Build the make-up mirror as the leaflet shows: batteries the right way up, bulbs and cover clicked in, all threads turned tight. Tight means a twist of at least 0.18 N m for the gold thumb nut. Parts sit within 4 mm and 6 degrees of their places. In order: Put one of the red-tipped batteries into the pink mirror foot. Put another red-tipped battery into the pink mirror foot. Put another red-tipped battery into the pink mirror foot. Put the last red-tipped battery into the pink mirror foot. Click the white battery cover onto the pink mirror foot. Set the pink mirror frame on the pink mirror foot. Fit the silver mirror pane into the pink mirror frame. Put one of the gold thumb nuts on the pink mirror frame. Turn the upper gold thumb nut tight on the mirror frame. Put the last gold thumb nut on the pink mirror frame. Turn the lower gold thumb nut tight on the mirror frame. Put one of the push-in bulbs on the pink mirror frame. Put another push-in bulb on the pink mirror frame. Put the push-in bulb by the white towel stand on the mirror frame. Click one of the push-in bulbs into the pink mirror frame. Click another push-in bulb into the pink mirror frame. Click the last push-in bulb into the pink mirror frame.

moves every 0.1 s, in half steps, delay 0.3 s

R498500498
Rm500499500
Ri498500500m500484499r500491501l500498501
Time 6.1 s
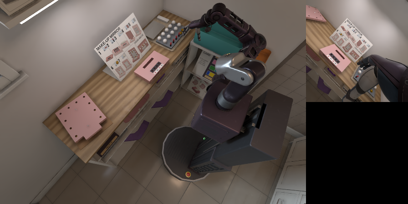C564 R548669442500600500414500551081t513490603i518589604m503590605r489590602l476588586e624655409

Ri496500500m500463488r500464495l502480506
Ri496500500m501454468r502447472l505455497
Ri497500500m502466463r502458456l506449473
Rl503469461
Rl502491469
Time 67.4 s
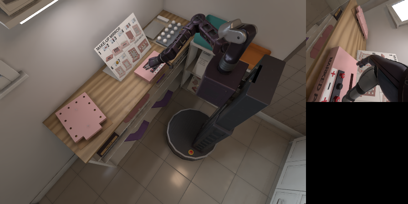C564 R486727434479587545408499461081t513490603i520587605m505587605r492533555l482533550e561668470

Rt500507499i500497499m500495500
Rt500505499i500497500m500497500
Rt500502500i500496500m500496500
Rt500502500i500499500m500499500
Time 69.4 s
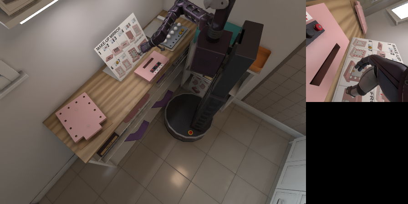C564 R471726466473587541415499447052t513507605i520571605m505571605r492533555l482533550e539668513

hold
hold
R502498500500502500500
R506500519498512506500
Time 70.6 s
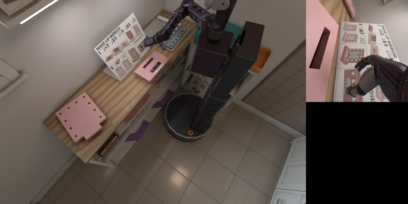C564 R476726483476587544403484480052t513507605i520571605m505571605r492533555l482533550e552674518

R517500558495536516500
R519500558493536513500
R519500558493536513500
R519500558493536513500
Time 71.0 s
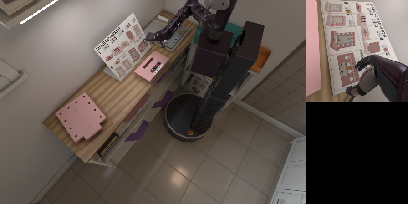C564 R480726496479587545404473507052t513507605i520571605m505571605r492533555l482533550e560675520

R517500560493536513500
R517500558493536513500e518498503
R519500558493536513500
R517498556495536514500
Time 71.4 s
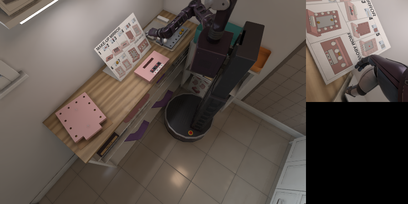C564 R484726509482588545413465534052t513507605i520571605m505571605r492533555l482533550e566677521

R516500553495534512500e498480504
R516502553493532511500e477438506
R517498558493536513500e471422506
R519496560493536513500e476440500
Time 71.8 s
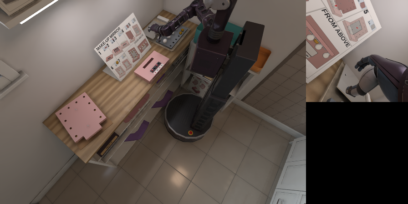C564 R489727523486589544430459559052t513507605i520571605m505572605r492533555l482533550e567675521

R521498560493536513500
R521498558493536513500e494482500
R521500558493538513500e494486500
R517496558493536513500
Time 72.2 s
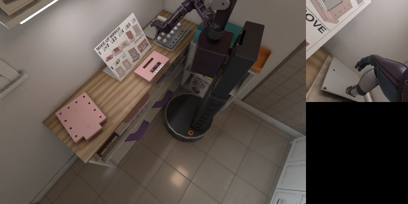C564 R492727535487589543450457575052t513507605i520571605m505572605r492533555l482533550e564663522

R519500558493536513500
R519500560493536513500
R519498560493536513500
R519498558493536513500
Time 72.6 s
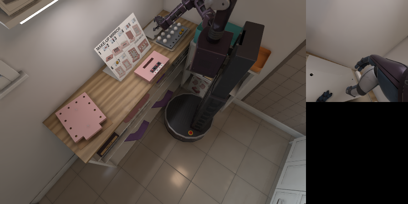C564 R497727548490591541476458588052t513507605i520571605m505572605r492533555l482533550e564662522

R519498558493536513500e490500499
R519498558493536513500
R517496558493536513500
R519498558493536513500
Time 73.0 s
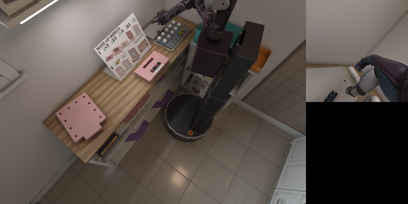C564 R501727561491592538505462593052t513507605i520571605m505572605r492533555l482533550e563663522

R519500558493536513500
R519498558493536513500
R519500558493536513500
R517512556495534514500
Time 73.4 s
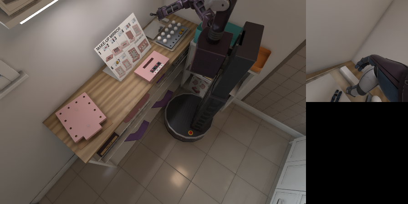C564 R505727574491593535533470589052t513507605i520571605m505572605r492533555l482533550e561665521

R516526549495530510500
R511536533498520506500
R507538515500510504500
R504526502e483516489
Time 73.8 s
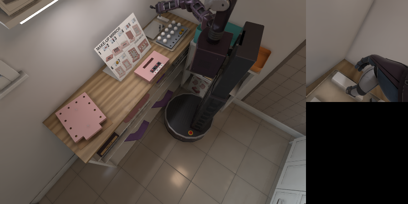C564 R509731587491594532559479578052t513507605i520571605m505572605r492533555l482533550e553670519

R502508496
R500500496
hold
hold
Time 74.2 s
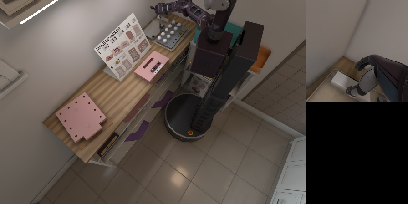C564 R509736588491594532561480577052t513507605i520571605m505572605r492533555l482533550e549674516

hold
hold
hold
R502496496
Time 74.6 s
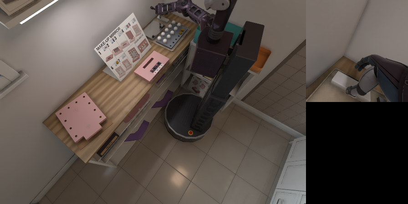C564 R509736588491594532561480577052t513507605i520571605m505572605r492533555l482533550e549674516

hold
hold
hold
R505508492498500500500
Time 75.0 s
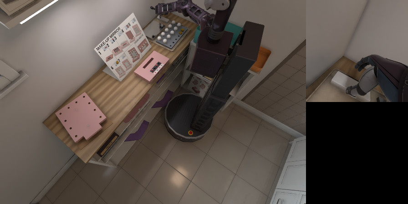C564 R510736588491594532561480577052t513507605i520571605m505572605r492533555l482533550e549674517

R509520489
R509528489
R507528493t500505500i500494500m500494500
R502526494t500504500i500497500m500498500
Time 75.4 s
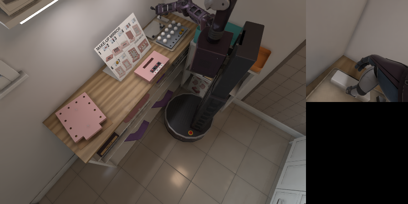C564 R510738587491595531561480577052t513507605i520571605m505572605r492533555l482533550e550674517

R500522496t501519497i499490499m500491498r500501499l500500499
Rt500504500i500495500m500495500r500500501l500501500
R502502498t499503500i500496500m500496500r500500501l501500500
Rt500504500
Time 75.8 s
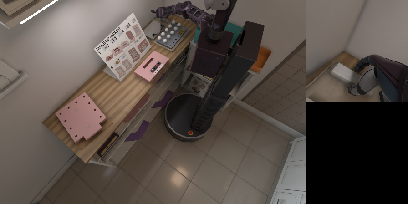C564 R511744586491595531561480577040t513514604i520566605m505567605r492534555l482533550e548678515

Rt502524493i499489498m500490497r500500498l500500498
Rt504538483i498482495m499482493l500500498
Rt504537483i498480494m499481493r500500497l500500498
Rt503533486l501500498
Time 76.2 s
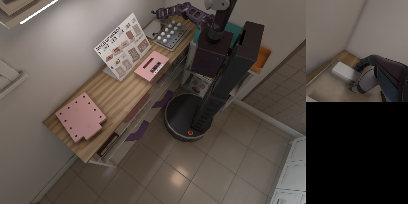C564 R511745586491595531561480577031t513519604i520563605m505563605r492534555l483533549e548679515

Rt502528490i499484497m500485496r500500498
R500494496t501521493i500488498m500489497r500500498l500500498
R500478496t500514497i500492499m500493499r500500498l500500498
R500456498t500510498i500494499m500495499r500500498
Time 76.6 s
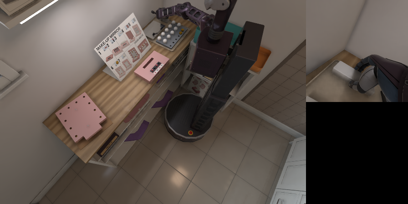C564 R511745586491595531561480577029t513520604i519562605m505562604r492533552l483533547e548679515

R502434498t500507498i500496499m500496499r500500498l500500498
R502424498t500506499i500497500m500498500r500501498l500501499
R502432498t500505499i500498500
R500450498t501509498i499496499m500496499r499501500l500501500e509468507
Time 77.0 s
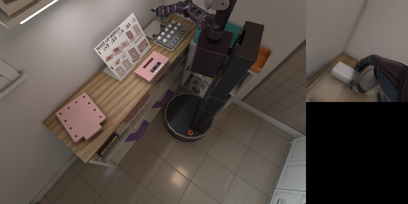C564 R511737586491595531560480577031t513518604i520562605m505562605r492533550l482533545e552673518

R500472498t501512498i499494499m500494499r499501500e504480502
Rt501513497i499493499m500494498r500501499l500501499
Rt502516496i499492499m500493498
Rt502515497r500501499
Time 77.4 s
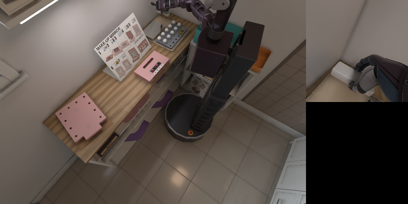C564 R511726586491595531561480577032t513518604i520562605m505562605r491534549l482534544e555666520

Rt501514497i500493499m500494498
Rt501513497
Rt501511498i500495499m500495499r500501499 B497501502
Rt500510498m500496499 B489505509
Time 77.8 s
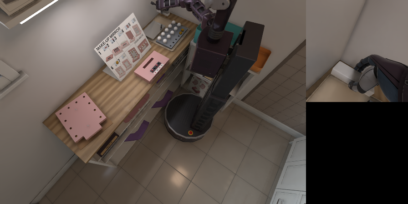C564 R511726586491595531561480577031t513519604i519562605m505562605r492536548l482535543e555666520

Rt500509498 B477509518
Ri499496499m500497499 B465513527
B455517534
Rt501510498i500495499m500496499 B447520540
